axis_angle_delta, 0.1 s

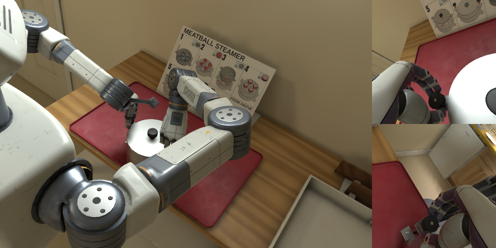R 502 -100 131, 0 0 -100, -87 -50 0, 26, tips 15 27 124, 24 70 125, 6 66 125, -10 40 66, -22 39 59. L 504 99 129, 0 0 -100, -87 -50 0, 26, tips 15 -25 124, 24 -66 125, 6 -66 126, -10 -40 66, -21 -39 60. Base. Camera -104 -451 952, 62 34 -71, 58 -80 12

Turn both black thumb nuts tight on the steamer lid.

right position: 0.0 0.0 0.0; rotation: -0.02 0.02 -1.00 0.5; gripper: 2.3; thumb: 0.0 0.3 -0.1; index: -0.1 -0.3 0.0; middle: 0.0 -0.1 0.0; ring: 0.0 0.0 0.0; little: 0.0 0.0 0.0
left position: 0.0 0.0 0.0; rotation: 0.00 0.00 -1.00 0.4; gripper: 2.2; thumb: 0.1 -0.5 -0.2; index: 0.0 0.1 0.0; middle: 0.0 0.3 -0.2; ring: 0.0 0.0 0.0; little: 0.0 0.0 0.0
base: 0.0 0.0 0.0
